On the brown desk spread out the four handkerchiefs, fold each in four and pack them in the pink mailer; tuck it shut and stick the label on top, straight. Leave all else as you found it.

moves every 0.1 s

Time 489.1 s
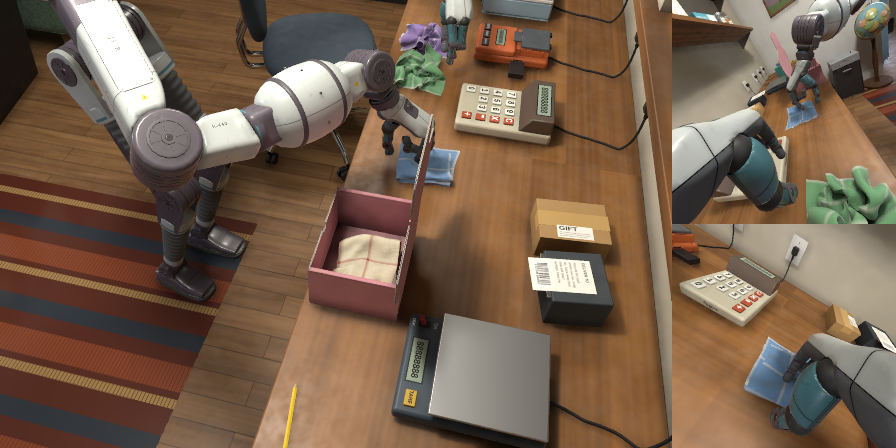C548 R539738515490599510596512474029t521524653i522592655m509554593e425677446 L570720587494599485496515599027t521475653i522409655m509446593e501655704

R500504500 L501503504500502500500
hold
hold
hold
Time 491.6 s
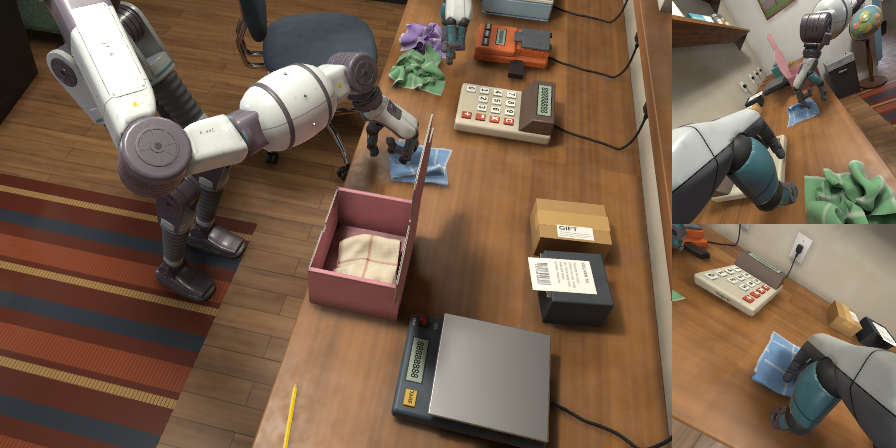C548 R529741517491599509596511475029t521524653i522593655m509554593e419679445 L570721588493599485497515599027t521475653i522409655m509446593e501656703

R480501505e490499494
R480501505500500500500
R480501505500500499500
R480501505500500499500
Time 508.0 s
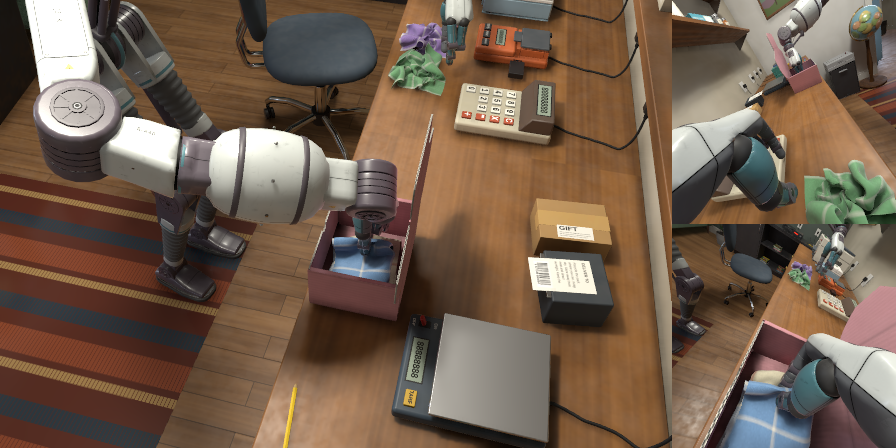C548 R514733443491599489542513590000t520547653i527565655m509556579e404646423 L570721588493599485497515599027t521475653i522409655m509446593e501656703

R502507505505500498500
R501504502504500499500
R500502501502500499500
hold
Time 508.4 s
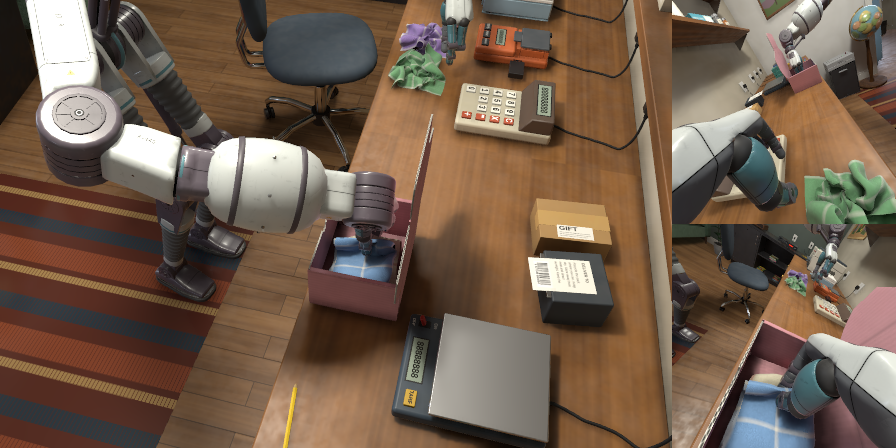C548 R515735445493600495542507590000t520547653i527565655m509556579e404649424 L570721588493599485497515599027t521475653i522409655m509446593e501656703

hold
hold
hold
R501499501501500500500
R501499502503500499500
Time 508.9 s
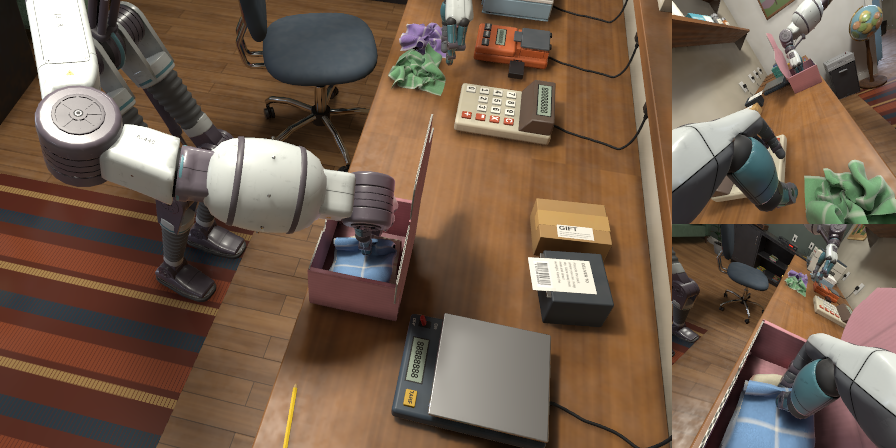C548 R515735445494600496542507591000t520547653i527565655m509556579e404649424 L570721588493599485497515599027t521475653i522409655m509446593e501656703

R501499504504500498500
R502500505505500497500
R502499505506500497500
R502500505506500498500e499504501
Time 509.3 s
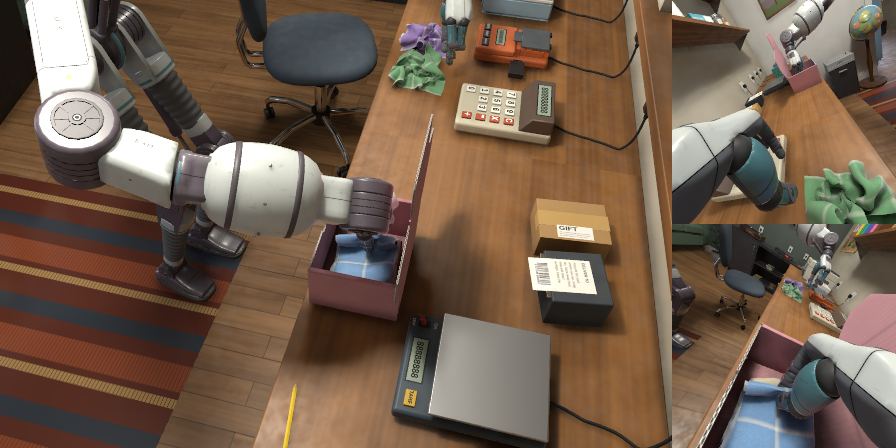C548 R516734447497600503542499591000t520547653i527565655m509556579e403651424 L570721588493599485497515599027t521475653i522409655m509446593e501656703

R502500504504500498500e500501500
R501500503503500498500
R500500502502500499500
hold
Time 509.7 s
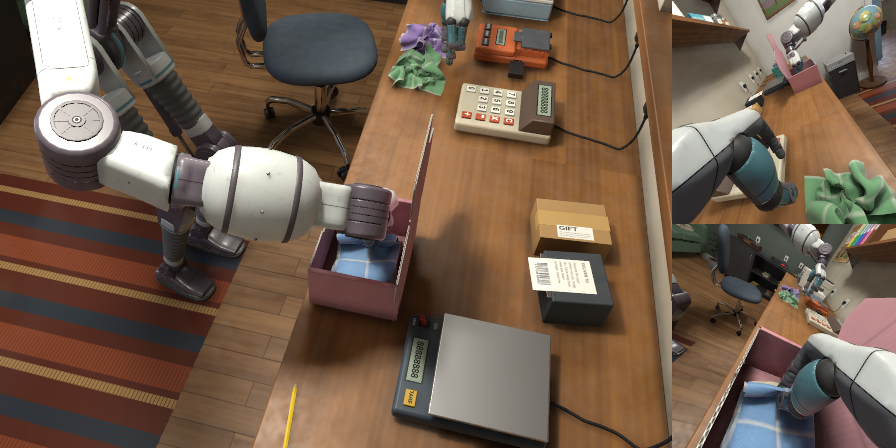C548 R516734449500600507542493591000t520547653i527565655m509556579e402652424 L570721588493599485497515599027t521475653i522409655m509446593e501656703

hold
R500500500
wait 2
R500500500501500500500t503512496i501489496m500499503
R500500501503500499500t502506498i499496498m500498509
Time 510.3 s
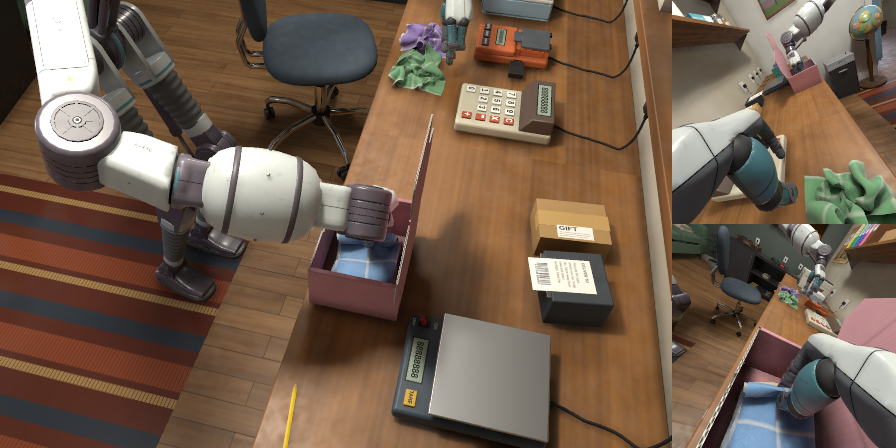C548 R516734449500600509542492591000t520547653i526566655m509555581e402652424 L570721588493599485497515599027t521475653i522409655m509446593e501656703

R501499501505500498500t502498500i498505500m500500510
R501499501506500498500t502500500i498503499m500500508
R502498501505500498500t502497500i498506499m500500506
R502498501504500498500t501494500i499508500
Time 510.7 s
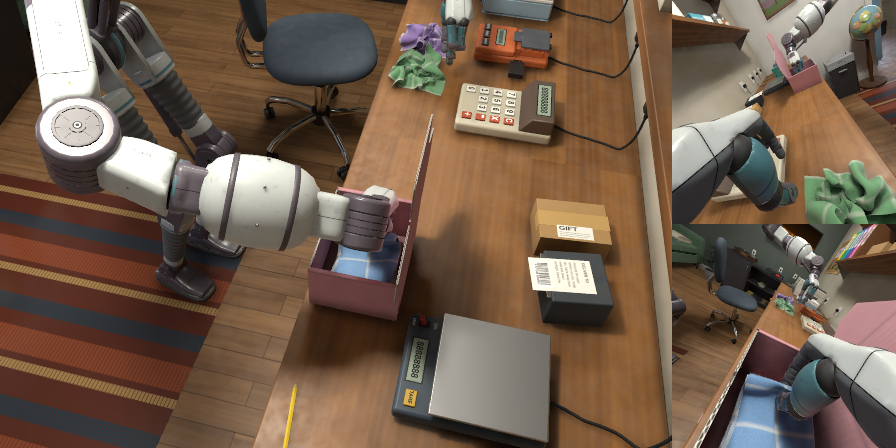C548 R517733449503599516541484590000t521545653i524571654m509554592e402655425 L570721588493599485497515599027t521475653i522409655m509446593e501656703

R500496501503500498500t500491500i499509500
R499496501t500489500i499510500
R500494500
R501492500t500495500
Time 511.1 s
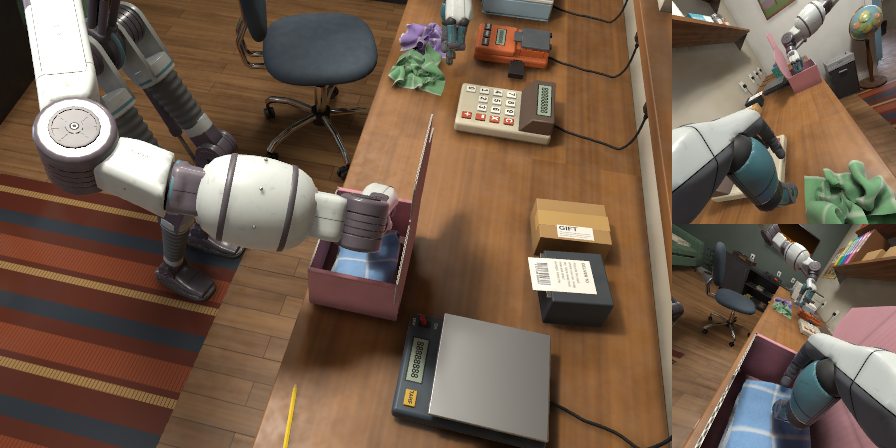C548 R517731450505598518541482589013t521534653i523582654m509554593e401655425 L570721588493599485497515599027t521475653i522409655m509446593e501656703

R500491500501500500500
R500491500
R500492499
R500493500
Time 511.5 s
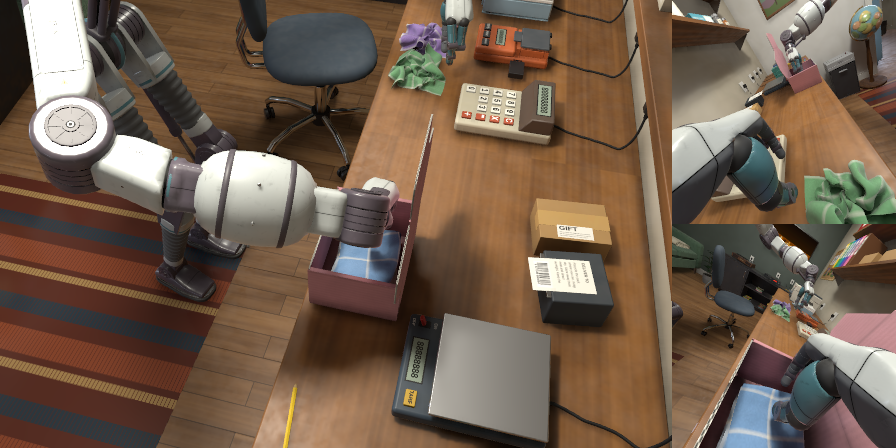C548 R517727450505598519541481589015t521533653i523583654m509554593e400654424 L570721588493599485497515599027t521475653i522409655m509446593e501656703

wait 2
R500500500
hold
R500499500t500498500i499503500
R499496500500501500500t500494500i499506500
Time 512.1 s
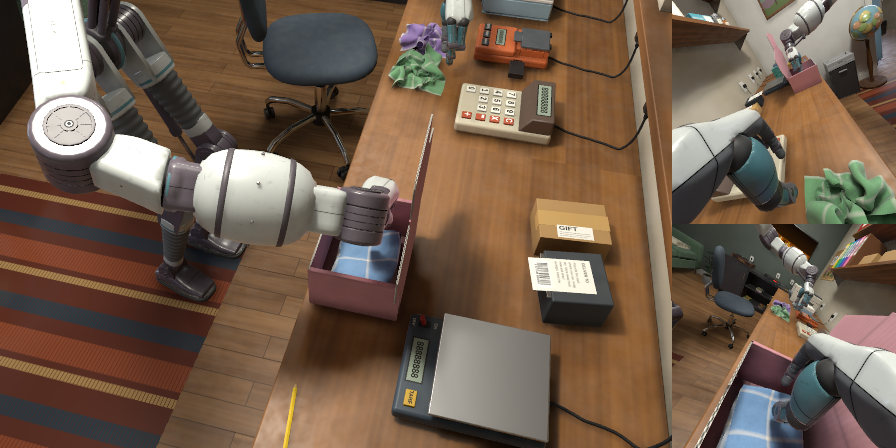C548 R517727450504598519541481589017t521532653i523584655m509554593e400653424 L570721588493599485497515599027t521475653i522409655m509446593e501656703

R498490500499502500500t500493500i499507500e494491495
R497480500497503500500e489484492
R495471500496505500500e485480490
R494467500495506500500
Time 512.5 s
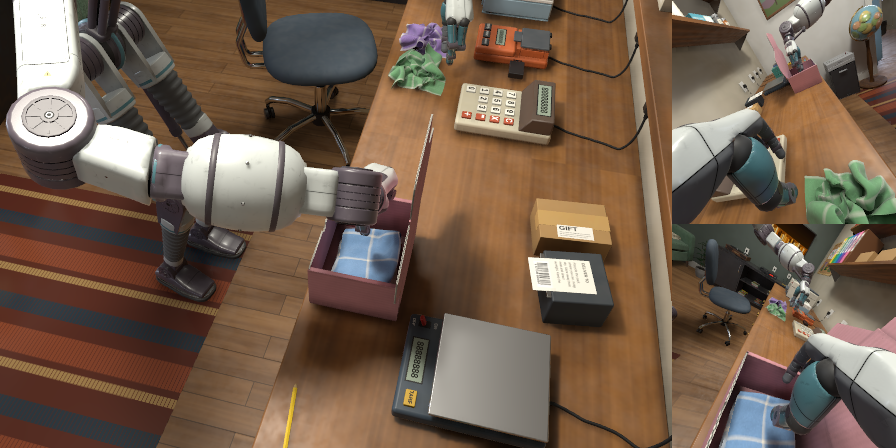C548 R515717450505599514546485587026t521526653i522590655m509554593e396648421 L570721588493599485497515599027t521475653i522409655m509446593e501656703

R494469500496505500500
R496477500497504500500
R497486499
R499494500500501501500
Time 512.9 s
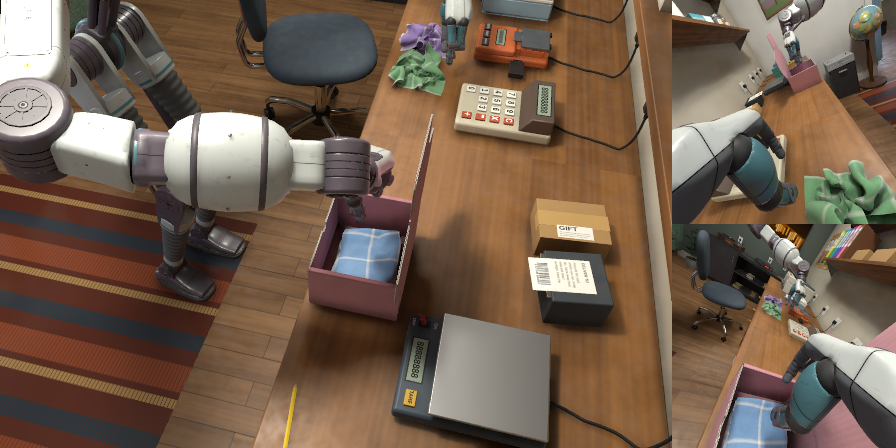C548 R514709450506599509551489586026t521526653i522590655m509554593e390642419 L570721588493599485497515599027t521475653i522409655m509446593e501656703

hold
R500500500500500500500
hold
R500499501t500498500i499502500
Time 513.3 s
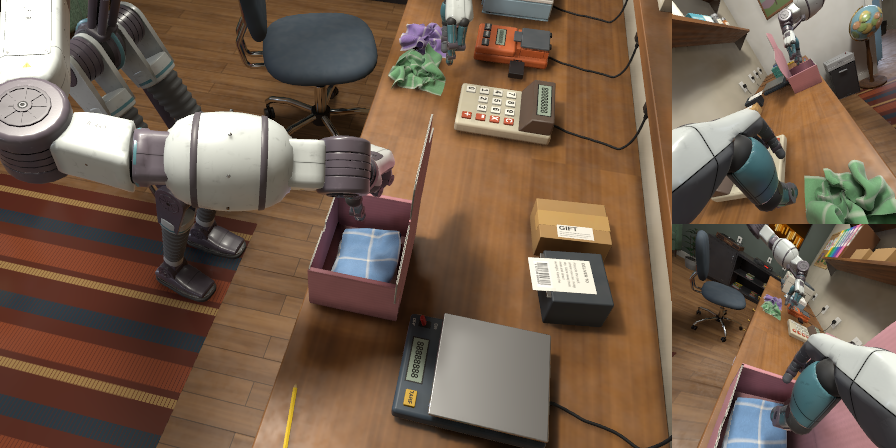C548 R514709450505599510551489585026t521526653i522590655m509554593e390642418 L570721588493599485497515599027t521475653i522409655m509446593e501656703

R500499505500501500500t500496500i499504500
R501498511
R501497522499502500500i500502500 L500501500
R501494533499504500500e500494499 L500501500501500500500
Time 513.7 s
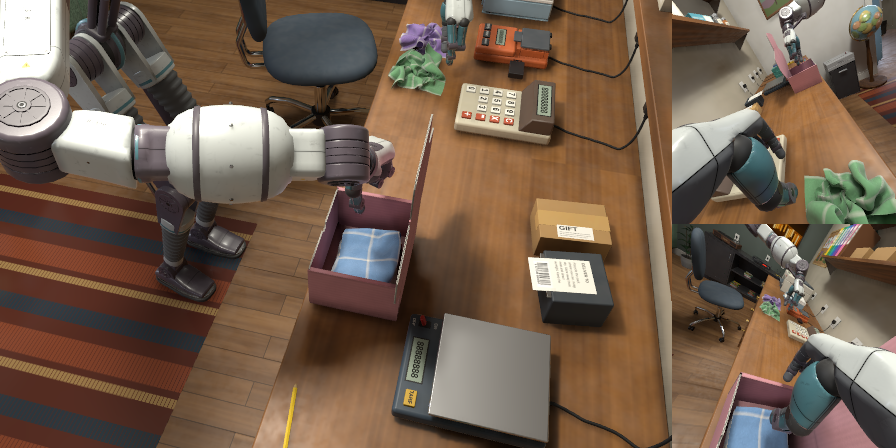C548 R514708456505599509553490584031t521522653i522594655m509554593e390642418 L570721588493599485497515599027t521475653i522409655m509446593e501656703

R501493542499505501500e501492499 L500501500
R502493547499505501500e505494500 L500501500501499500500
R503497550499505501500e508497501 L499503500501499500500
R504497549499506500500e511497501 L499502499
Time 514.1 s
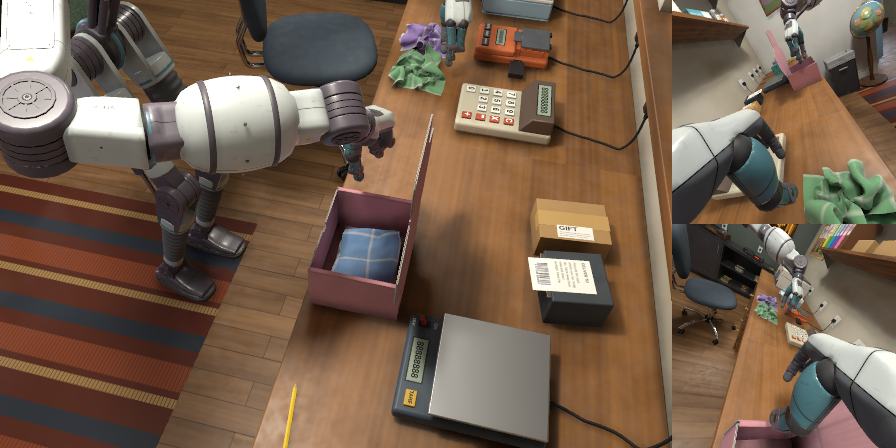C548 R515705476504600506560493580032t521522653i522594655m509554593e392639418 L570722588493599487496513599027t521475653i522409655m509446593e501656703

R505497549499505500500 L500501499501500500500
R505500549499504500500 L499502500502500500500
R507500548499503500500 L500501500
R507503549e526501508 L500503500502499500500
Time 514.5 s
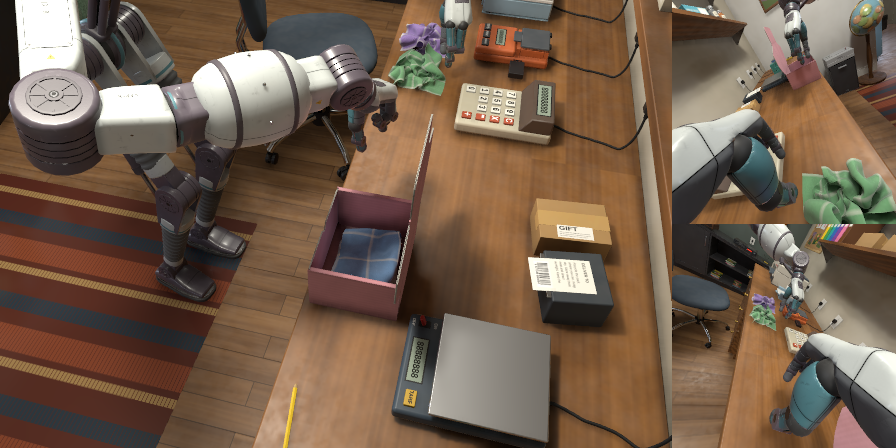C548 R518706496504600504564495576032t521522653i522594655m509554593e400639420 L569723588494599489496511599027t521475653i522409655m509446593e502656703

R507503549500502500500 L500503500
R508504549499502501500 L500502500501499499500
R507506549499502501500 L499503500502500499500
R508506549499502500500e532506515 L499502500
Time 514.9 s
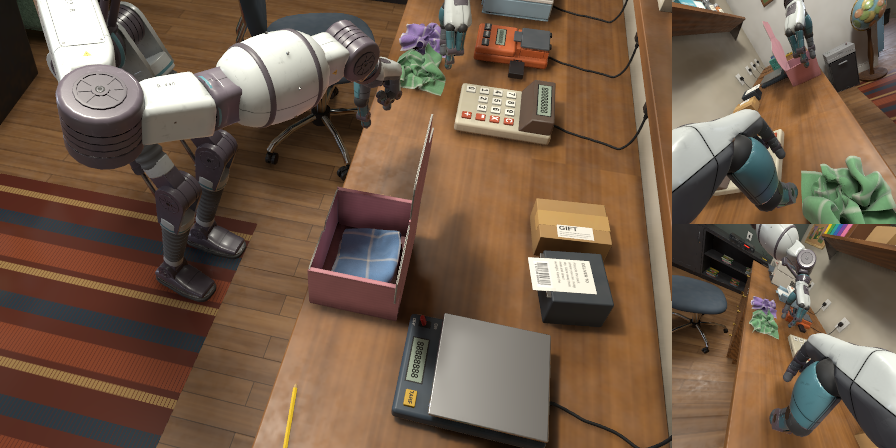C548 R521707517503600503567496574032t521522653i522594655m509554593e413641425 L569724588494599491496508600027t521475653i522409655m509446593e502656703

R508507548500502500500e532506517 L499502499501500500500
R509507548500502500500e533508519 L499503500502499500500
R509508548499503500500e534511521 L499504500
R509509548e534512523 L499504500
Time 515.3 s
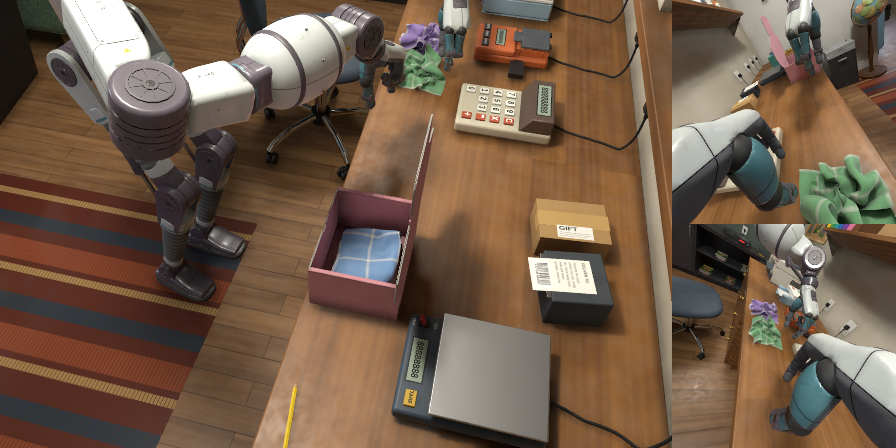C548 R525711537502600501569498572032t521522653i522594655m509554593e428644433 L569726588494600493495506600027t521475653i522409655m509446593e502656702

R509509547499502500500 L499503500501500499500
R510509546499502500500 L499503500502500499500
R510511546500502500500 L498505499502500500500
R510512546500501500500e530514531 L498506499502500500500
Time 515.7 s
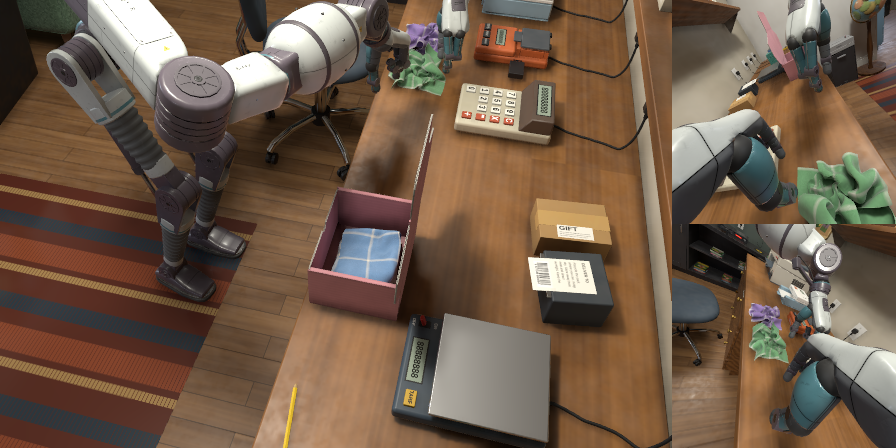C548 R529715557501600501571499570032t521522653i522594655m509554593e442650444 L568727588495600496495504600027t521475653i522409655m509446593e502656702

R510515546499501500500e529513533 L498508500502500499500
R510515545499501500500e527514534 L498508500502500499500
R509516541500501500500e522516531 L497509501502500500500
R508515534500501500500e518514527 L498507500502499500500
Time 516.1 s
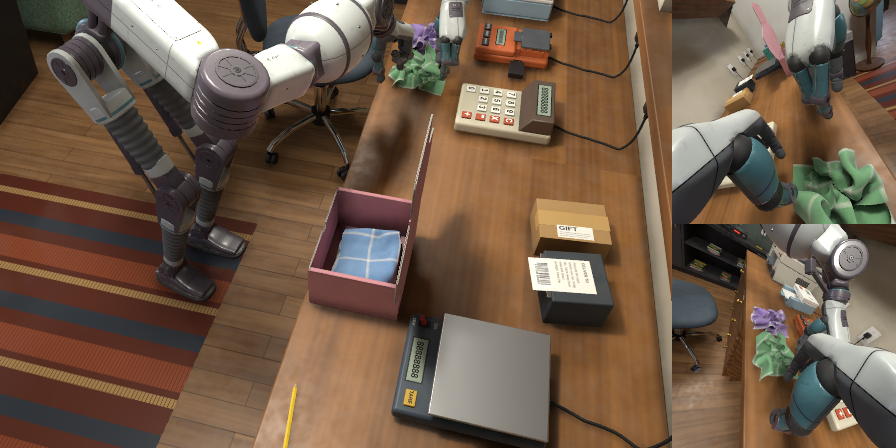C548 R534722575500600500572500569032t521522653i522594655m509554593e454656458 L567731588496600499495501600027t521475653i522409655m509446593e502657701

R506510524500501499500e512510520 L499504500
R503506514500501499500 L499502500501500499500
R501503506 L499501500
hold
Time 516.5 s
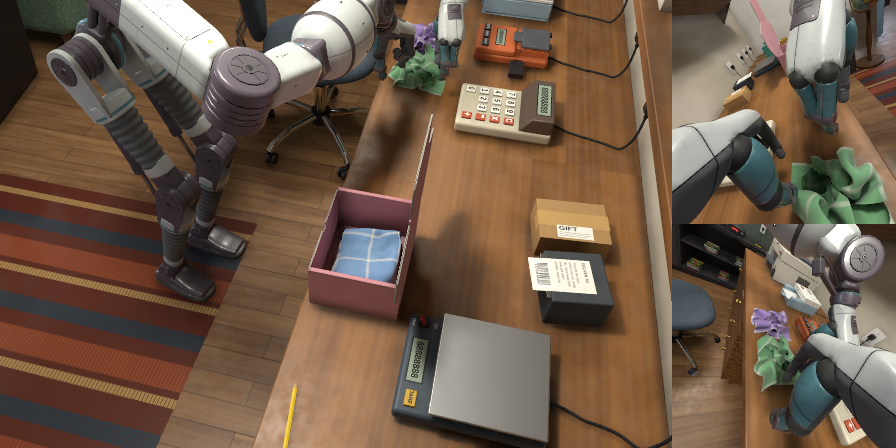C548 R535724580500600500573500568032t521522653i522594655m509554593e457659464 L567732588497600500494500600027t521475653i522409655m509446593e502657701

hold
R500500500
Rt500502500i500498500 Lt500502500i499498500
R500500501500501500500t501501500i500499500
R501500502500503500500t500505500i500495500m500500499 L500501500
R502501504500507500500t500501500i500499500m499500500 L500501500501501500500
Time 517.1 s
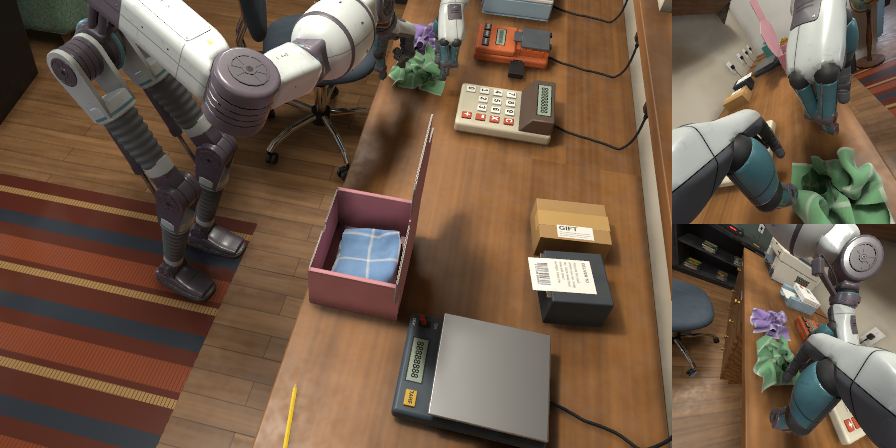C548 R535724580500600500574500567029t521524653i522592655m509554592e457660464 L567732588497600500494500600030t521477653i522407655m509446593e502657701

R503501506500510500500t500502500i500498500 L500502500502502500500
R503502508500512500500t501508499i501492499m500500498 L500502500502502500500
R504502508500513500500t500501500i500498500m500500501 L500502500503502501500
R504503508500514500500t500498500i500501500 L500502500503502501500
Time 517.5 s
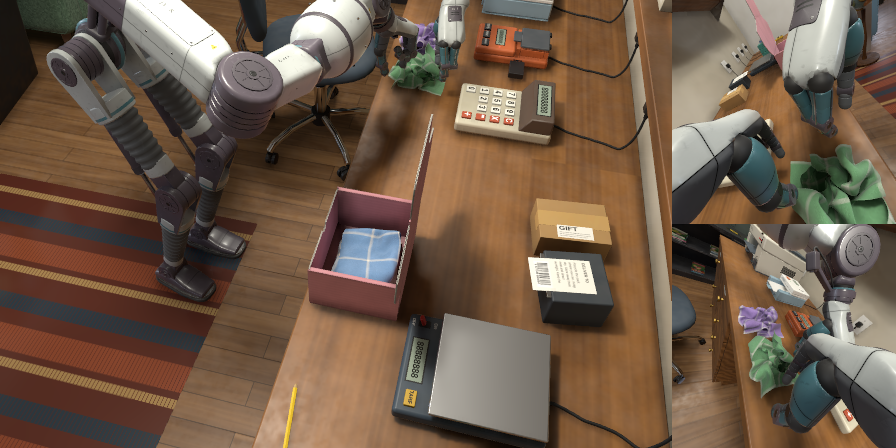C548 R537725583500600500584500554020t522530653i522587654m508554591e458664468 L567733588496600503497497600030t521477653i521407655m509446593e503657700

R504503507500514499500t499497501e503510513 L499502500503502500500
R503504507499514499500i500501500 L499503500503502500500
R503503506499514499500 L500502500503502500500
R503504506500514500500 L500502501503502500500
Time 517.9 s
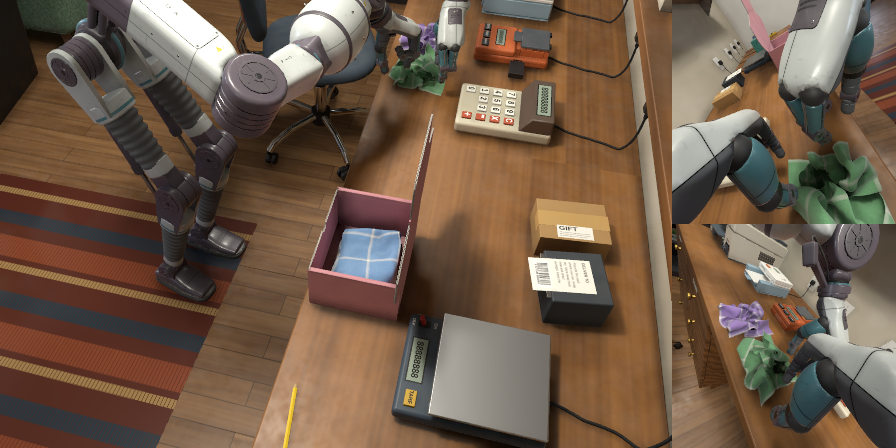C548 R538726586500600500594500535025t521526654i522590655m508554593e459669474 L567734588496600508500492600030t521477653i521407655m509446593e505657698

R503505505500514500500 L500502502504503500500
R504505506499514500500 L500502501504503500500
R503505506499514499500e505509516 L500503501504503500500
R503506505499514499500 L500504501504503500500
